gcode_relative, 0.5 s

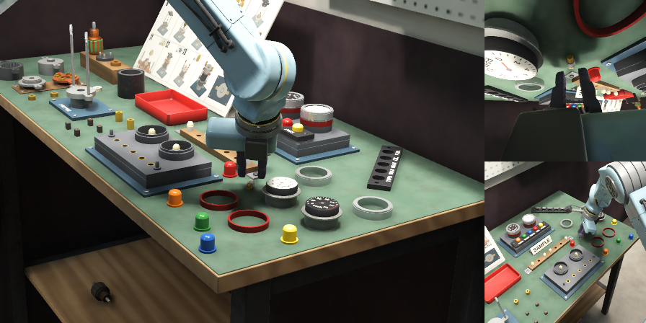R 591 -186 31, 23 30 -92, -78 63 1, 19. Camera -80 -1146 496, 52 78 -36, 84 -55 3

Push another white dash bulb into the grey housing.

G91 G1 X3.9 Y6.0 Z9.4 A-26.6 B19.9 C-4.4 S18.9
